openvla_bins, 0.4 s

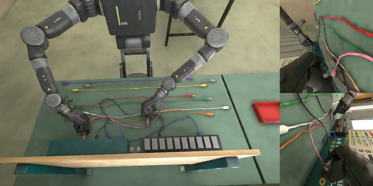R -295 215 750, 6 97 24, 100 -6 -1, 9, tips 15 30 124, 15 64 125, 6 43 74, -10 41 66, -21 39 60. L 45 138 809, -4 98 17, 100 5 -4, 9, tips 15 -29 124, 16 -64 125, 6 -43 74, -10 -40 66, -21 -39 59. Base. Camera 809, -3 -50 -87

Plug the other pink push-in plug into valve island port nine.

128 128 128 128 128 128 25 128 128 128 128 128 128 128 128 128 128 128 128 128 128 128 127 142 138 125 123 118 25 128 128 128 128 128 128 128 128 128 128 128 128 128 128 128 128 128 128
